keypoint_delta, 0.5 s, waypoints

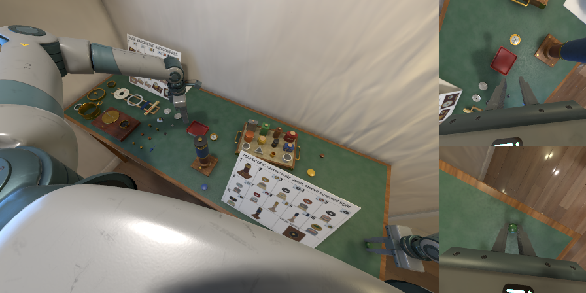R 624 800 -18, -1 100 1, -19 1 -98, 24. L -169 634 527, 0 100 0, 18 0 -98, 35. Base. Camera 813, 0 87 49, 100 0 0

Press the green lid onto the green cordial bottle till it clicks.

R492433511497500477506499524 L500500500500500500500500500 B500500500
